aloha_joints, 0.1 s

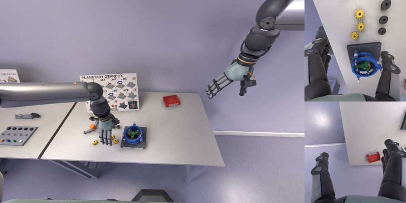R joints 142 41 -137 100 -76 34 47, 528 -325 397, 0 0 -100, 0 100 0, 126, tips 0 -75 145, 23 74 147, 0 74 147, -23 74 147. L joints 94 47 -114 112 -70 -4 -39, 460 246 131, -2 0 -100, 98 -21 -2, 125, tips 0 72 146, 23 -70 147, 0 -70 147, -23 -70 147. Torso joints 871. Base. Camera 135 3 748, 68 2 -73, 2 -100 0
[1.649, 0.825, -1.990, 1.952, -1.224, -0.069, -0.677, 0.99, 0.000, 0.072, 0.146, 0.023, -0.070, 0.147, 0.000, -0.070, 0.147, -0.023, -0.070, 0.147, 2.471, 0.724, -2.399, 1.745, -1.318, 0.592, 0.822, 1.00, 0.000, -0.075, 0.145, 0.023, 0.074, 0.147, 0.000, 0.074, 0.147, -0.023, 0.074, 0.147, 0.871, 0.000, 0.000, 0.000]

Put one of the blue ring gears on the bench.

[1.675, 0.748, -1.984, 1.945, -1.230, -0.034, -0.459, 0.93, 0.000, 0.069, 0.147, 0.023, -0.069, 0.148, 0.000, -0.069, 0.148, -0.023, -0.069, 0.148, 2.472, 0.720, -2.400, 1.738, -1.320, 0.597, 0.818, 1.00, 0.000, -0.075, 0.145, 0.023, 0.074, 0.147, 0.000, 0.074, 0.147, -0.023, 0.074, 0.147, 0.869, 0.000, 0.000, 0.000]
